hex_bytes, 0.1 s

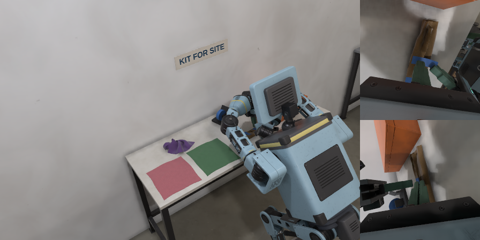R 370 1170 1488, 3 55 83, 30 79 -53, 1. L 355 1164 1539, 14 94 -31, 46 -34 -82, 0. Base. Camera 1213, -7 56 82, 99 13 0

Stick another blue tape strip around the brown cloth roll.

7FF8167FD8078007F8FFF7FA81B7FF7F88057FAFFF800800800
